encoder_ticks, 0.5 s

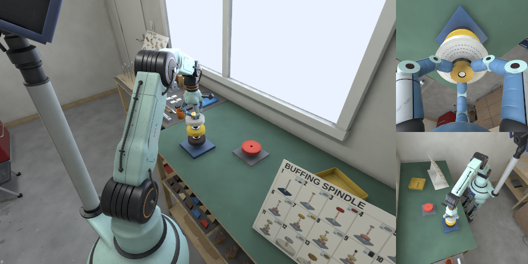R joints -25 36 78 -2 62 -152, 530 244 212, 0 0 -100, -100 3 0, 32, tips 0 -24 132, 22 12 133, -21 12 133. Torso joints 318. Base. Camera -147 -400 824, 58 54 -61, 64 -76 -6
1764,2453,2938,2023,2758,313,32,0,-24,132,22,12,133,-21,12,133,318,0,0,2048

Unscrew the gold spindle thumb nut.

1764,2454,2936,2023,2758,784,40,0,-27,132,25,14,132,-24,13,132,318,0,0,2048
